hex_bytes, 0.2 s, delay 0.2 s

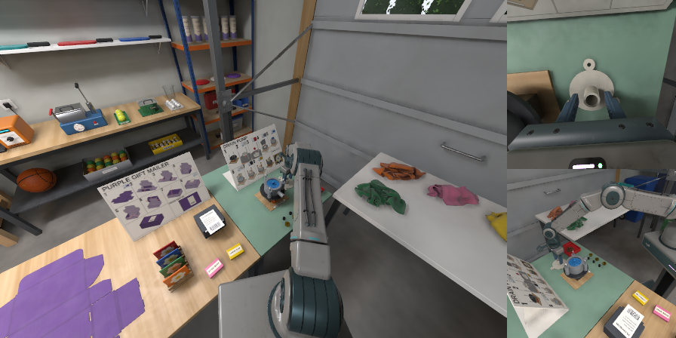R 217 781 751, 1 100 0, 78 0 62, 48. Base. Camera 822, 0 68 73, 100 0 0

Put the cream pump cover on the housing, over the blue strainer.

80180080A8008008008FE800800800
